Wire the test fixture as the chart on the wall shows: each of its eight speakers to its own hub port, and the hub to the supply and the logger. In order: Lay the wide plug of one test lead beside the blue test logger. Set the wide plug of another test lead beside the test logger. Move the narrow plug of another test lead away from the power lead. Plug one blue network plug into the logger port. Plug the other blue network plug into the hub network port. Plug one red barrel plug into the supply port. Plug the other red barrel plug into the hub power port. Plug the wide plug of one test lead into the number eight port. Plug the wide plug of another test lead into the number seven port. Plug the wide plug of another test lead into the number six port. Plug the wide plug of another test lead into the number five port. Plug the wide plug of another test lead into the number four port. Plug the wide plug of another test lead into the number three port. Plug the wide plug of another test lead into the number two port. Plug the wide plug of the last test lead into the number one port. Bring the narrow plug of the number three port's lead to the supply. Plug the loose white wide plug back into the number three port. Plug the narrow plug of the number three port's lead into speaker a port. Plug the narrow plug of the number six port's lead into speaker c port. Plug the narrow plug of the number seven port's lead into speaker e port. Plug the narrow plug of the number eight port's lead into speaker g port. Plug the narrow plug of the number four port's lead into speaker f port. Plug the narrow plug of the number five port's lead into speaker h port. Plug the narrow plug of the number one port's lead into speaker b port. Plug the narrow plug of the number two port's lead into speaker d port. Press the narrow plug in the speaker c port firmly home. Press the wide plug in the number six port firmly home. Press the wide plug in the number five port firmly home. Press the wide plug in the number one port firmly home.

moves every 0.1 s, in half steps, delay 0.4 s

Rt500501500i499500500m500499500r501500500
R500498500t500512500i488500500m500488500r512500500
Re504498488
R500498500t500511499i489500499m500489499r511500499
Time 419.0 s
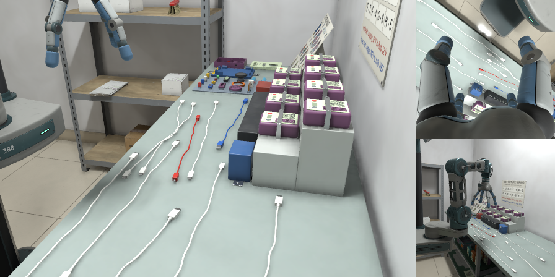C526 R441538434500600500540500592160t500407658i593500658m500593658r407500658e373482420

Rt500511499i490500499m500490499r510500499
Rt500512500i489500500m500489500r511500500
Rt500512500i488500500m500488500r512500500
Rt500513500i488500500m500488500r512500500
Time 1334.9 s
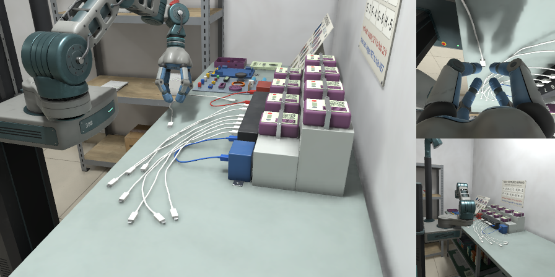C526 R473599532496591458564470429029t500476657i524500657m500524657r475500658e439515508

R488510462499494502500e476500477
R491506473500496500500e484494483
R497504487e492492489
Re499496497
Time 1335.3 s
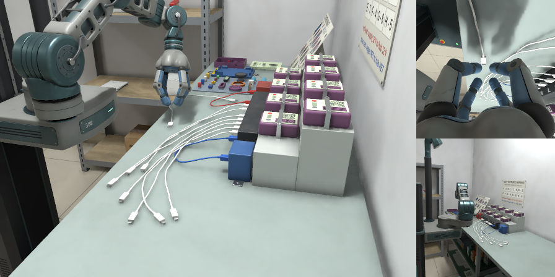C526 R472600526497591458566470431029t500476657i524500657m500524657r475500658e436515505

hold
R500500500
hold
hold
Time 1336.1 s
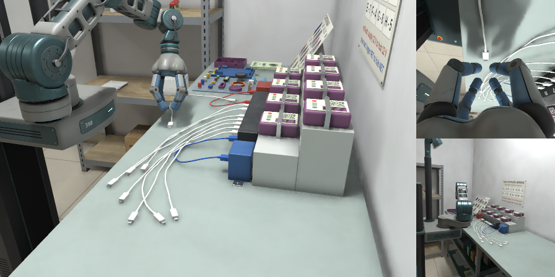C526 R470601522498591458568470433029t500476657i524500657m500524657r475500658e432514501

R501534498502498505500e516506499
R500532500500498504500e514508503
R500524500e510506503
R500518500e506502501
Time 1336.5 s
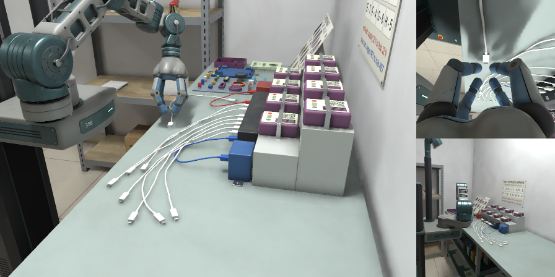C526 R470605521496590457569472434029t500476657i524500657m500524657r475500658e434515501

R500510500e505494498
R500504500e504496500
Re503496499
R500500500
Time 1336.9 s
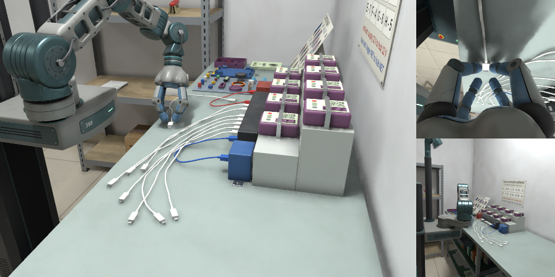C526 R470612521494590457571474435029t500476657i524500657m500524657r475500658e437517502

hold
hold
Rt500505500i495500500m500495500r506500500
hold
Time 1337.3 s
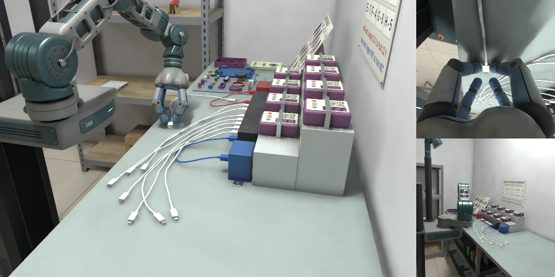C526 R470612521494590457571474435029t500476657i524500657m500524657r475500658e438516502

Rt500505500i495500500m500495500r506500500
Rt500505500i495500500m500495500r506500500
Rt500505500i495500500m500495500r506500500
Rt500505500i495500500m500495500r506500500
Rt500500499i495500500m500495500r506500500
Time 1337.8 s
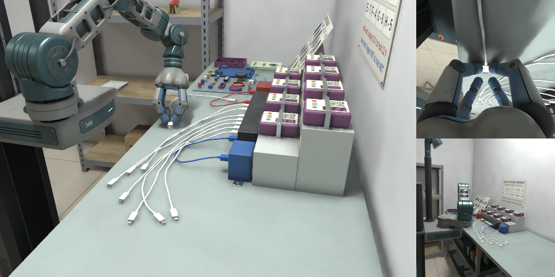C526 R470612521494590457571474435021t500481657i520500657m500520657r480500658e438516502

Rt500500499i500500499m500495500r506500499
Ri500500499m500495500r506500499
Rm500494499r506500499
Rm500493499
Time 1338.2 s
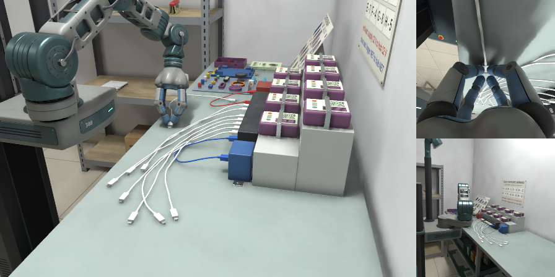C526 R470612521494590457571474435012t500484659i517500658m500515658r487500658e438516502

Rt500504499i496500499m500494497r506500497
Rt500507497i491500496m500490494r510500494
Rt500509495i487500493m500486491r514500491
Rm500487492
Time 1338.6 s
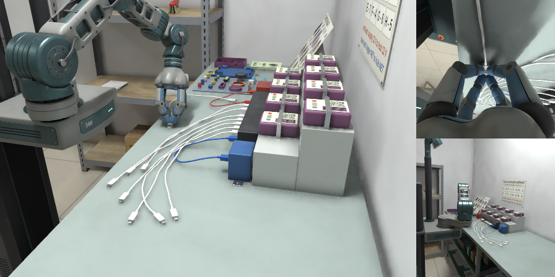C526 R470612521494590457571474435009t500483658i516500657m500511659r490500659e438516502

Rt500508496i489500494m500489493r511500493
Rt500505498i493500497m500493496r507500496
Rt500504498i494500497m500494497r506500497
hold
hold
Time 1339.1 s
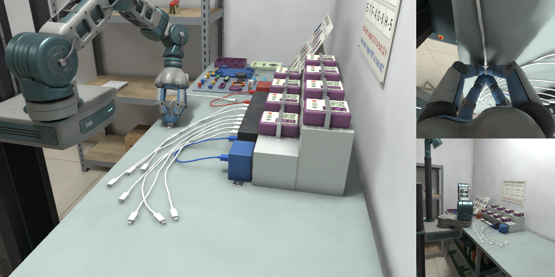C526 R470612521494590457571474435008t500483658i516500657m500510658r491500658e438516502

R500498500
R500494500
R500484500e505478496
R500472500e509466496
R509456500502496501500e510462494
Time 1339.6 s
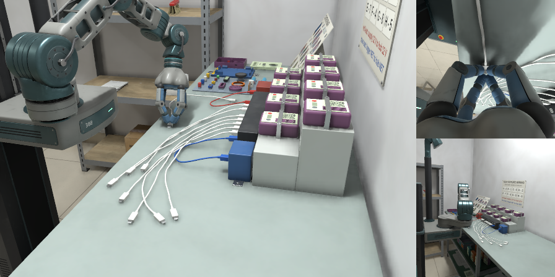C526 R470612521494590457571474435009t500483658i516500657m500511658r491500658e438516502

R520442501503490499500e505460491
R536432500503482499500
R549430500504476500500t500505498
R555442501506470501500t500506498i492500497m500492496r508500496
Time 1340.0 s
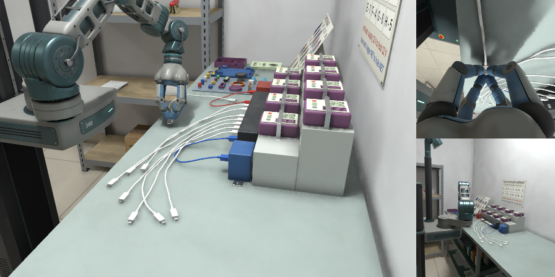C526 R471606521494590458572474435009t500483657i516500657m500511658r491500658e439510501

R555458501507466499500t500507497i491500496m500490495r510500495
R551476501505464498500i490500495m500489494r511500494
R548488502507464499500t500508496i488500494m500488493r512500493
R547494501506462501500t500509496i487500494m500487493r513500493
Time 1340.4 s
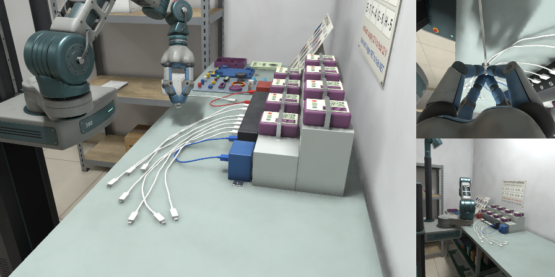C526 R479594522500592461580476445009t500483658i516500657m500511658r491500658e440503499

R545494500508462502500
R546494503508464502500
R545494500508464502500i487500493
R547494501508464502500
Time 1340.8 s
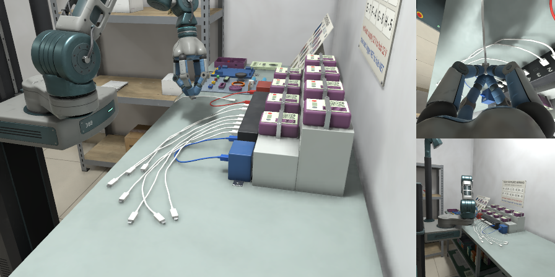C526 R491589522510594468593479470008t500483658i516500658m500510657r491500657e443498496

R547494500507464504500
R547494500507464504500
R547494501507464504500
R547494501507464504500
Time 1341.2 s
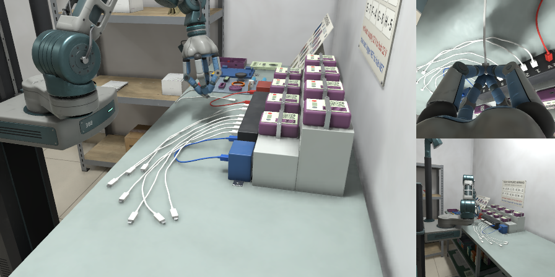C526 R500588523515596476598482492008t500484658i517500658m500510657r491500658e445497493

R549496500506462505500
R555496501505462507500
R560498501505464507500
R563504501506470505500
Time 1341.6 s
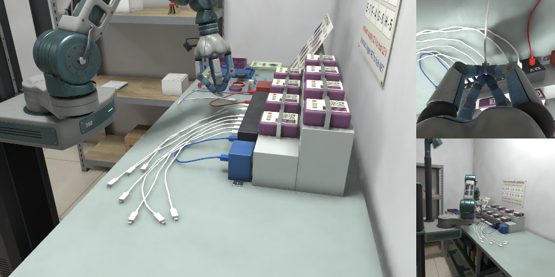C526 R510587523518597485597485518008t500484658i517500658m500510657r491500658e449497490

R564510499504474505500e545528500
R554520496503482504500e541530503
R541528494502492501500t500508496i488500494m500489494r511500494e532528503
R528528494501498498500t500507497i489500495m500490495r510500495
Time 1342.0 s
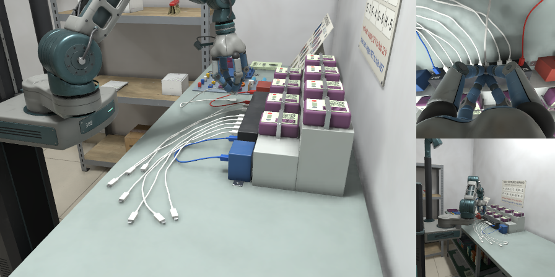C526 R522587524515599493590489543008t500484658i517500658m500510657r491500658e456499489

R516522495t500504498i493500497m500493497r506500497
R507516499i494500497m500494497
R502512501
R500510500
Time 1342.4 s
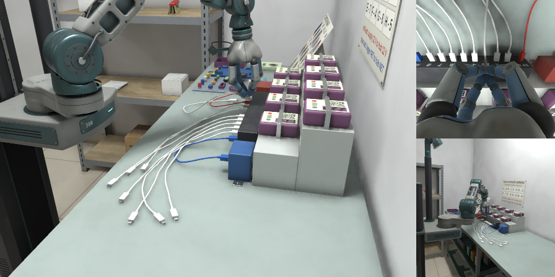C526 R533592523514599496585490552008t500484658i517500658m500511657r491500658e466506490

hold
R500504500
Rt500505498i492500496m500492496r508500496
Rt500506497i490500495m500490495r509500495
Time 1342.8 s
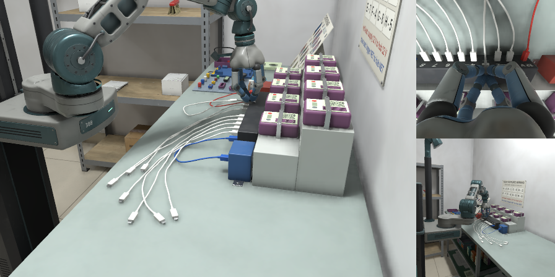C526 R534595523514599497585490552008t500484658i517500658m500511658r491500658e467507490

Rt500507497i489500495m500489494r511500494
Rt500497500i502500500
Rm500489494
Rt500497499
Rt500497499i502500500
R498502499t500497499i502500500r511500494
Rt500497500
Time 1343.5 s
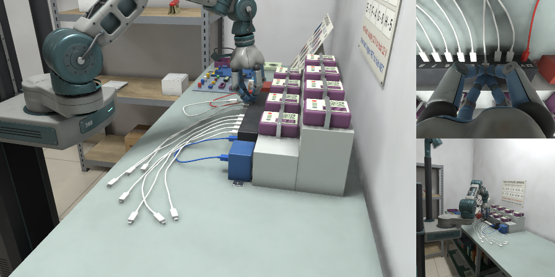C526 R534595523514599497585489552009t500482657i517500657m500511658r491500658e467507490

Rt500495501i502500500
Rt500495501i502500500
Rt500495501i502500500
Rt500496501i502500500
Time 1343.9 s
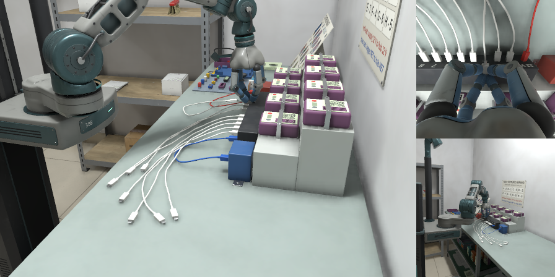C526 R534595523514599497585489552013t500479656i518500657m500511658r491500658e467507490

Ri502500500
Rt500499500i502500500
Ri503500500
hold
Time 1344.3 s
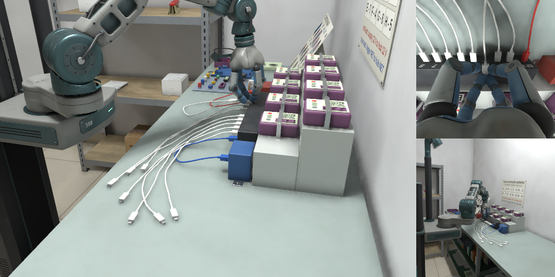C526 R534595523514599497585490552019t500473658i520500657m500511658r491500658e467507490

R500502500500500496500i503500500
R497502501497500489500i503500500
R495504502495500479500i503500500
R494506504492500471500i503500500
R492506503490500466500i504500501
R492506503491500464500i504500501
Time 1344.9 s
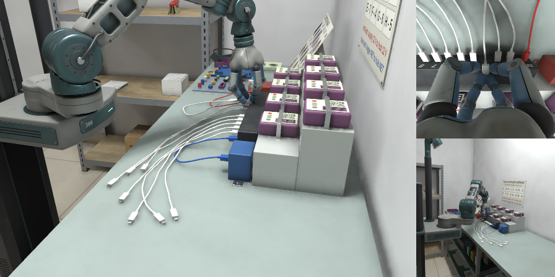C526 R534595523518598496584487552020t500472658i524500657m500511658r492500657e465506490

R493506501491500464500
R493506501492500467500i502500500
R495506502493500474500
R497504501495500484500
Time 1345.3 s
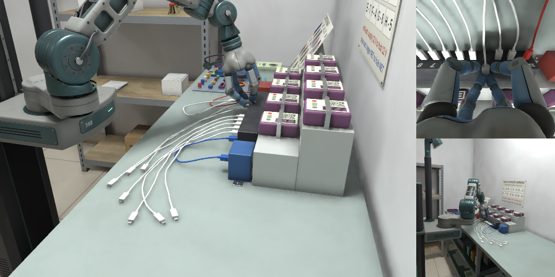C526 R533596523540591490579471553020t500472658i528500657m500511658r492500657e456504492

R499502502497500492500
hold
hold
Rt500505500i495500500m500495500r503500500
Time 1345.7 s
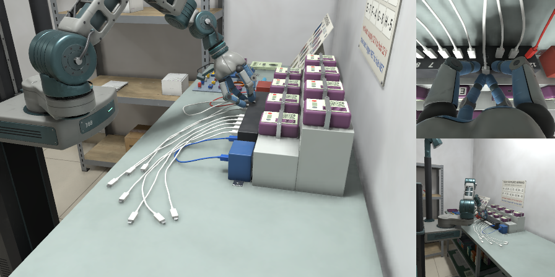C526 R533596523556582487573459555020t500472658i530500657m500511658r491500657e452504495

Rr502500500
Rt500505500m500495499
R501502498t500505500i495500500
Rt500501500i495500500
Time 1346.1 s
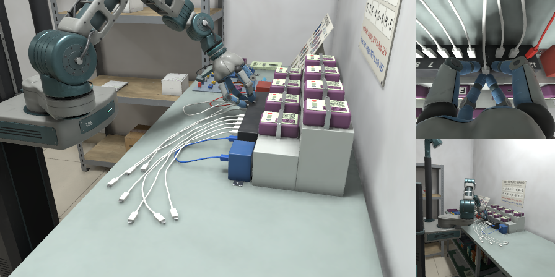C526 R533596523558581486572458555019t500473658i529500657m500511658r491500658e451504496

Rt500499500i495500500r504500499
Rt500506497i493500497m500488494r511500494
R498500499t500515493i482500491m500476486r523500486
R493498501t500522488i472500482m500466475r533500476
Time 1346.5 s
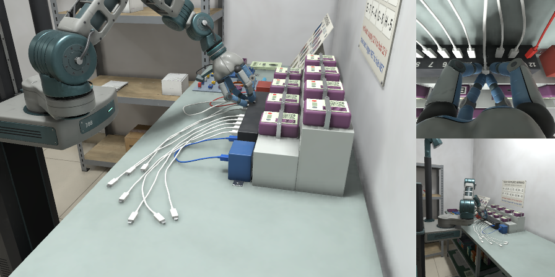C526 R532596523558581486572458555015t500477658i524500658m500511660r490500659e451504496

R487496503t500521488i471500481m500464473r534500474
R482494504t500518491i474500485m500468477r530500478
R479492505t500513494i480500489m500474483r525500483
R479494505
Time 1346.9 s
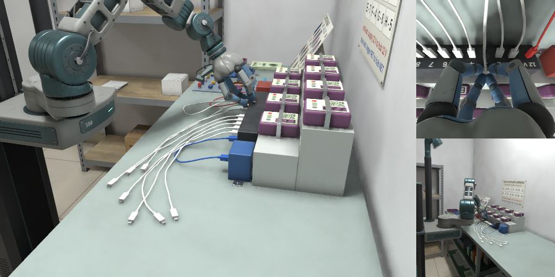C526 R532596523558581486572458555011t500480657i521500657m500510659r492500658e451504496

R484496505
R489498503
hold
hold
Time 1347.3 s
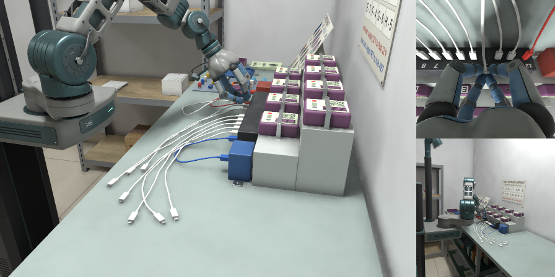C526 R528595524558581486572458555010t500480656i521500656m500509659r492500658e448503495

R500500500
hold
Rt500513495m500495496r503500497
Rm500505501r495500501
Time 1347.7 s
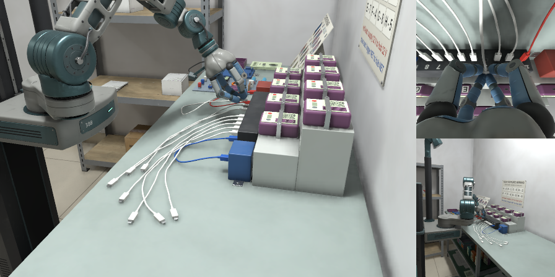C526 R526594525557581486572458555010t500480656i521500656m500509659r492500658e447502495

Rm500505500r495500500
Rm500513505r487500505
Rm500513505r487500505
Rm500513504r487500504
Rm500514503r486500503
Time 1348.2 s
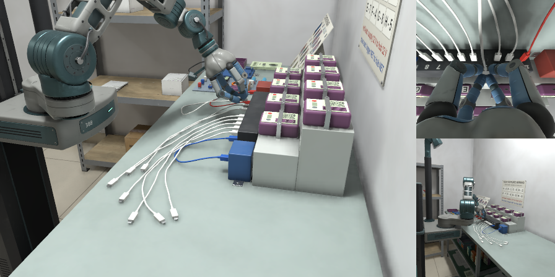C526 R526594525557581486572458555013t500480657i521500656m500513659r489500659e447502495

Rm500514503r486500503
Rm500514502r486500502
Rm500514502r486500502
Rm500514501r486500501
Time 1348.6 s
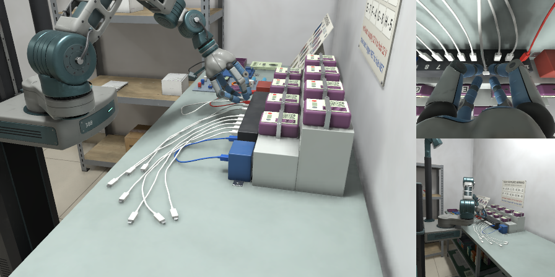C526 R526594525557581486572458555029t500481657i521500656m500529664r473500664e447502495

hold
hold
R490500502
R480504503
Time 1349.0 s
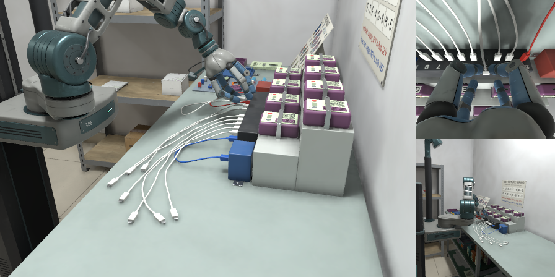C526 R526594525557581486572458555047t500481657i521500656m500546667r455500666e447502495

R470512507500502496500
R464524509497504492500
R464538509497506489500e480528530
R471546508496506487500
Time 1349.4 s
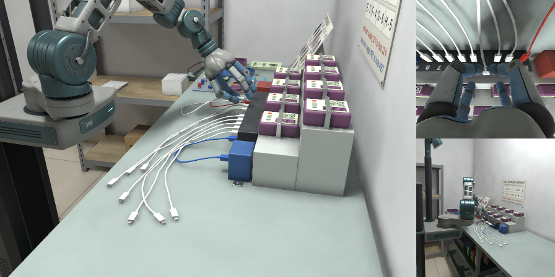C526 R525595525557581486572458555052t500481657i521500656m500551667r450500667e447502495

R480540503496504487500
R487526503497502492500
R493512501
R498504499
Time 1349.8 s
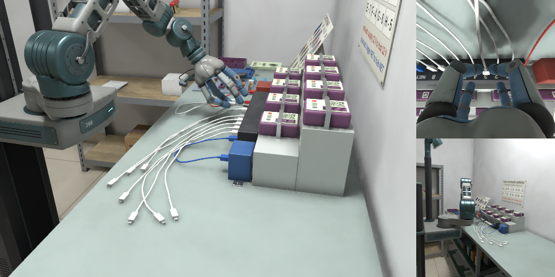C526 R518602527563576482571454553052t500481657i521500656m500551667r450500667e442507501

R500500500500500500500
hold
Rm500505499r495500499
Rr493500499
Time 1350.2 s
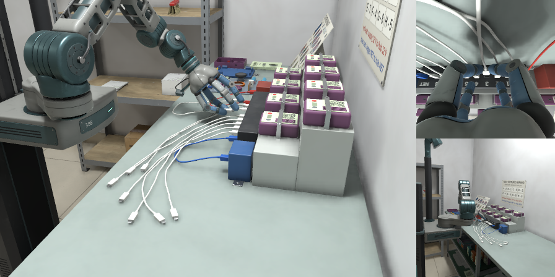C526 R516605527565573481569452553052t500481657i521500656m500551667r450500667e441509504

Rm500505499r493500499
Rm500505498r492500499
Rm500505498r492500498
Rm500505498r492500498
Rm500505498r491500498
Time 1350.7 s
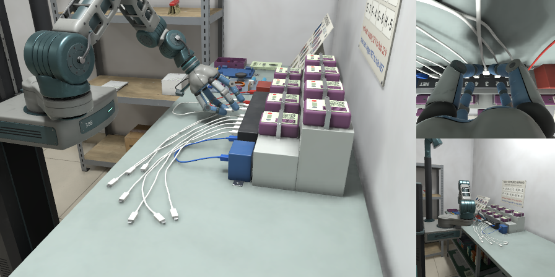C526 R516605527566573481569452553056t500481657i521500656m500555666r445500666e441509504

hold
hold
hold
Rm500508498r489500497
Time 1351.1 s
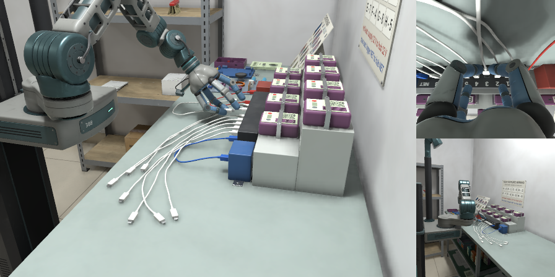C526 R516605527565573481569452553061t500481657i521500656m500561664r436500664e441509504

hold
Rm500508498r490500497
Rm500509498r490500497
Rm500509497r491500497
Rm500508497r494500498
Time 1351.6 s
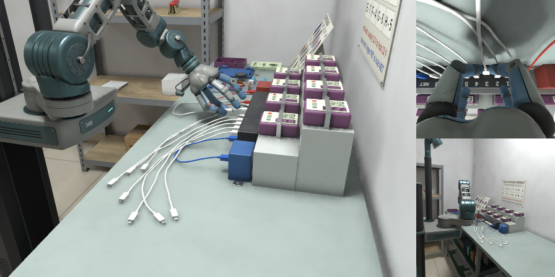C526 R516605527566573481569452553068t500481657i521500656m500567662r426500662e441509504

hold
hold
hold
R507502499501502498500
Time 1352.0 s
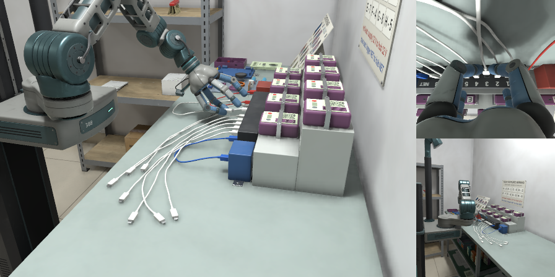C526 R516605527565573481569452553078t500481657i521500656m500578659r415500658e441509504

R515502497
R526504493501502498500
R533504492502504496500
R533504492
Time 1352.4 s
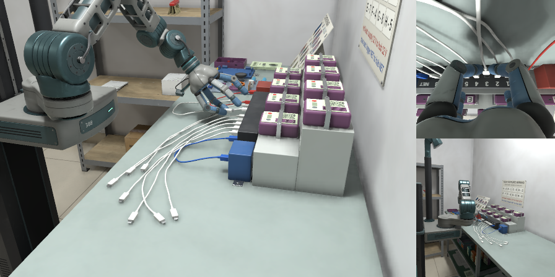C526 R516605527566573481569452553081t500481657i521500656m500581658r413500658e441509504

R529502492501502498500
R519500494
R510500498
R504500500
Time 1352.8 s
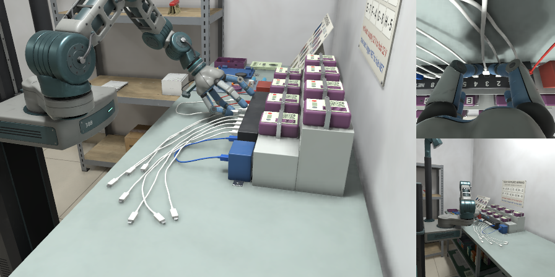C526 R522606526567572480570450551081t500481657i521500656m500581658r413500658e444511505

hold
hold
hold
R501500498
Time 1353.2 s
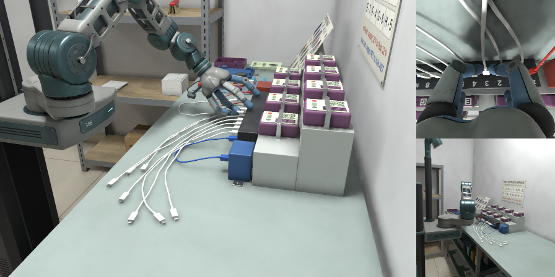C526 R526606525567572479570449550081t500481657i521500656m500581658r413500658e447512505

R504500497
R508500497
R510500498
R508500497
R506500496
R505500498
